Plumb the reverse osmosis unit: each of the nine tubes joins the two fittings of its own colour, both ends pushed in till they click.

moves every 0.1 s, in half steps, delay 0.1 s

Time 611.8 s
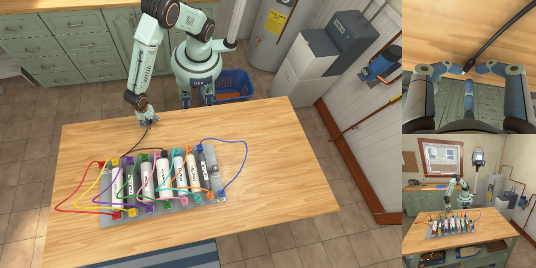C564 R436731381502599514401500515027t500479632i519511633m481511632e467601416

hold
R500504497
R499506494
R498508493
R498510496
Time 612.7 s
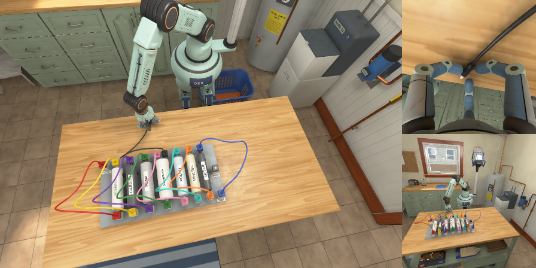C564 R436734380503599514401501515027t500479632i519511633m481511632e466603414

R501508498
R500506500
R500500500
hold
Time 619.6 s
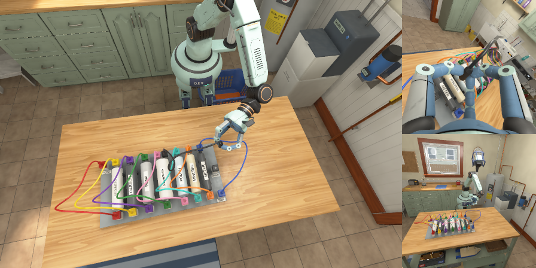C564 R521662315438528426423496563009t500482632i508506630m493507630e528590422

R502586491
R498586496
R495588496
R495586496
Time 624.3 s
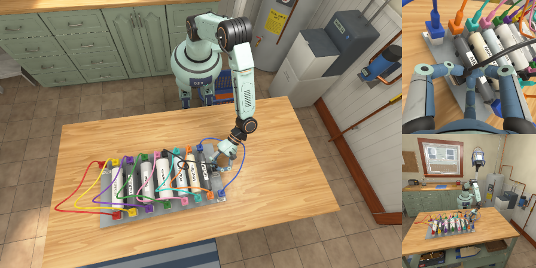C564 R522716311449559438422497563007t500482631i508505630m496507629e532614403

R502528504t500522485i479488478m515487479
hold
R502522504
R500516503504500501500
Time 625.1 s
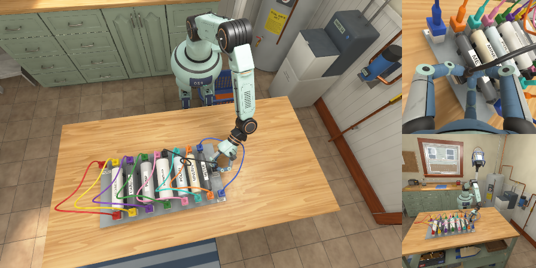C564 R522718311449561439422498562007t500483631i508506629m497508629e532614403

R500500503t500517489i483490485m512489486
R502498501t500506497i493496496m505495496
Rt500499500i501500500m499500500
R500498500t500497500i502501500m498501500
R500492500500500500500
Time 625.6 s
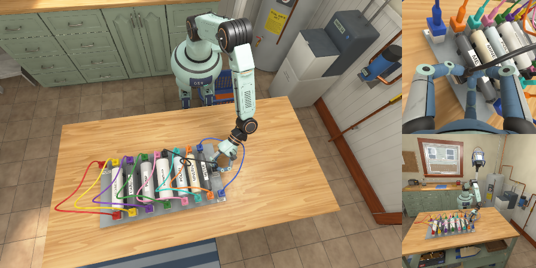C564 R523717312449561439422497562010t500481632i509507630m496508630e532614403

R503484500498502499500
R504476501i500499499
R503474500498502499500t500501500
R502476501497502498500t500502500i500498499
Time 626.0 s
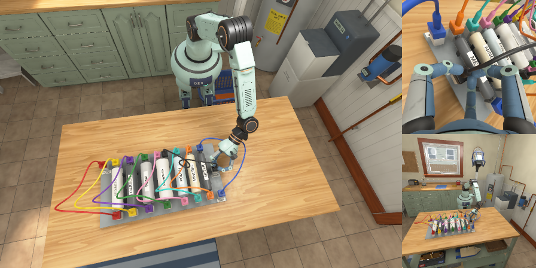C564 R523714312449560439422498563013t500480632i510508630m495509629e531612404

R502480501i500499500
R503488500500502497500i501500500m497501500
Rt500501501i503501502m494500502
Ri505501503m493500503
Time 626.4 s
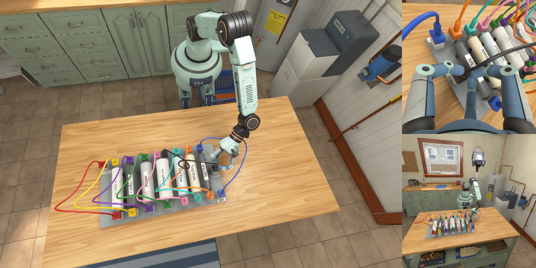C564 R523710312449561439423500564011t500482632i510507630m494509629e531609405

Ri505501503m494499502
Rt500501500i505501503m496499501
Ri505501503
Rm499500501
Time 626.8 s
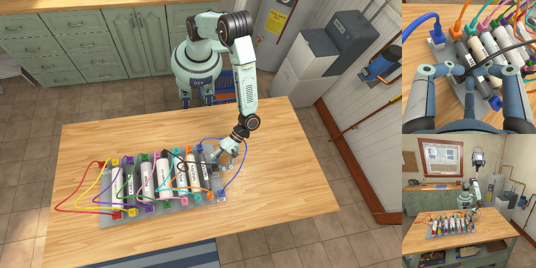C564 R523710312449561439423500564017t500483633i514509633m487508632e531609406

Ri503500501m499500501
hold
R497502500i499499499
Ri498499499
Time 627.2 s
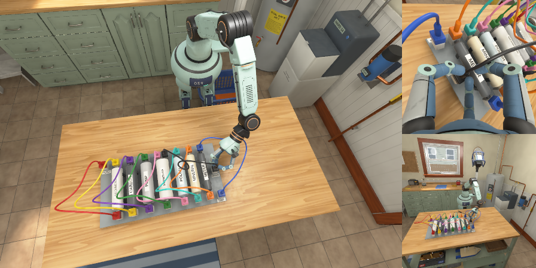C564 R523710312449561439423500564019t500483632i517509634m486508633e531609405

hold
Ri498500499
hold
hold
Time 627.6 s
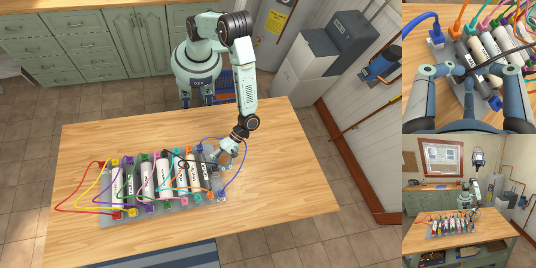C564 R523710312449561439423500564018t500483632i515509633m486508633e531609405

Rt500505500i495497500m504497500
hold
Ri495497499m500500499
Rt500504500i495497499m499501499
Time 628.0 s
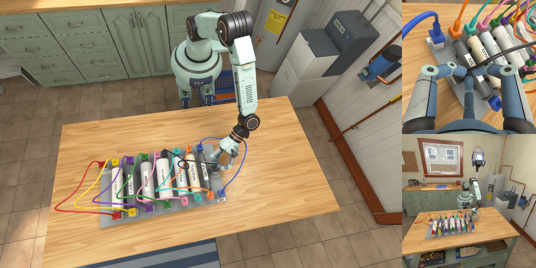C564 R523710312449561439423500564011t500487633i512507633m487507633e531609405

Rt500505500i495497499
Rt500505500i495497499
Rt500503499i499499498
Rt500509493i487492490m511493493
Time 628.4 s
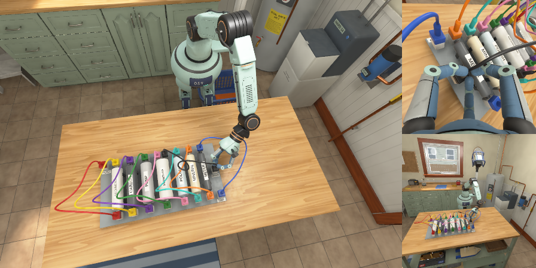C564 R523710312449561439423501564010t500490634i511507635m486508632e531609405

Rt500517486i477486478m521488482
Rt500519484i475484475m522487480
Rm515491487
Ri476485476m514491486
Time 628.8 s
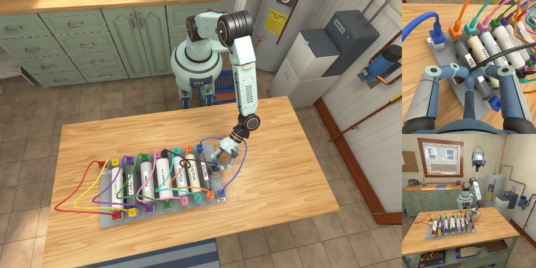C564 R523710312449561439423501564000t500492632i509506632m496504628e531609405

Rt500519484i475485475m515490485
Rt500520483i474484474
Rm516490484
Rt500520482i473483472m516489482
Rt500521482m517489481
Rt500521481i472483470
Rt500522481m518488480
R500504500
R500510500i472482470m518488479
R499516502
R497522500
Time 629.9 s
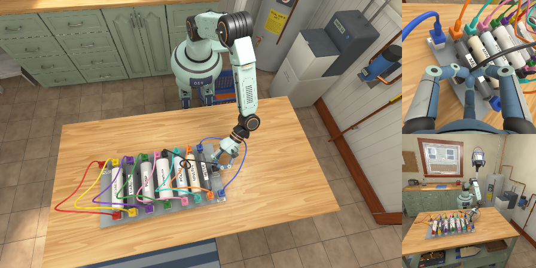C564 R523711311449561439423501564000t500492632i509507632m497504629e531610405

R497528500502500501500
R497532500
R497538500
R497538498i472482470
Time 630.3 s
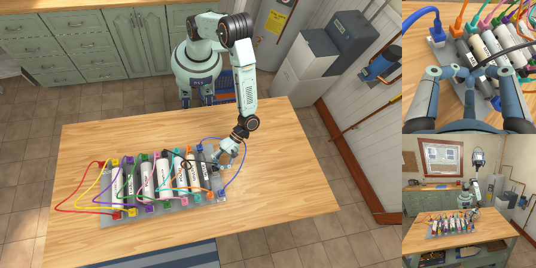C564 R524712312449560438423501564000t500492632i509507632m497504628e532611404

R496540499
hold
R496534499i472482471
R496526499
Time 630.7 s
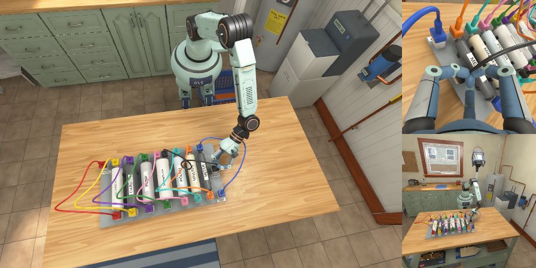C564 R524712312449560438423502564000t500492631i509507632m497504628e532612404

R496516499
R494508498
R494502498
hold
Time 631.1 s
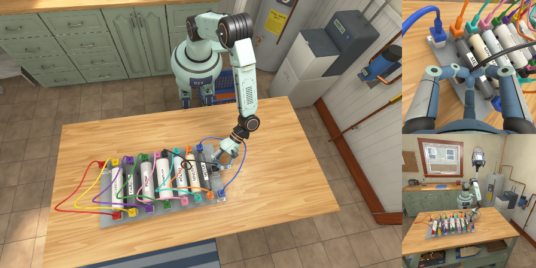C564 R524712312449561439423501564000t500492632i509507632m497504628e531611405

R496504499i472482470
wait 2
R496502499t500519484i474484474m515489482
R496498499t500507492i486490487m505495493
R496494499t500492500i503500498m491504502
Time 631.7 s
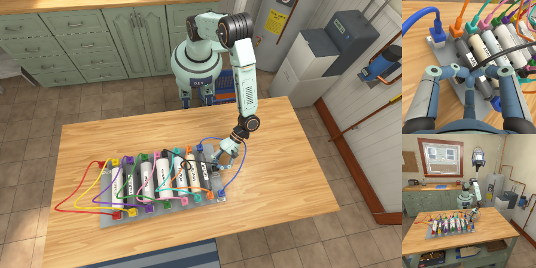C564 R524712312449561439423500564000t500492632i509507632m497503628e531611405

R497490500t500487501i509504500m485507504
R504492505t500487502i510505501
R512494514t500492500i511504501
R522478524t500498500i508502501
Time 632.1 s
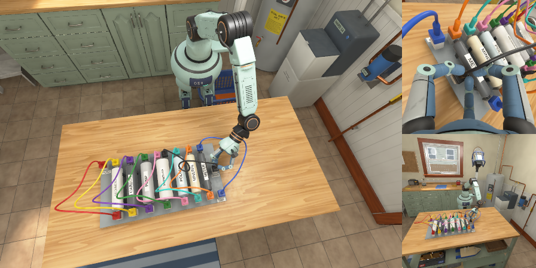C564 R523710312449561439423500564019t500480633i514510632m486508631e531609405

R527452530t500501499
R523424527i500499500
R511408516t500501500i497499500
R505396506
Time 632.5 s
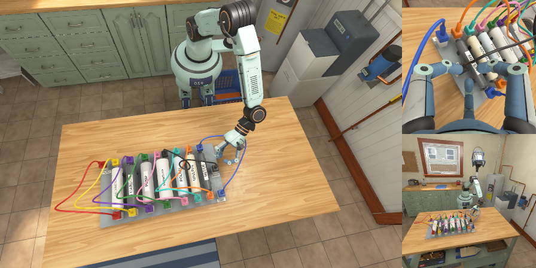C564 R528701317449560439423500564028t500479632i522512633m482510632e532602412

R505394504i497499500
R503414502
R502444501
R500468500
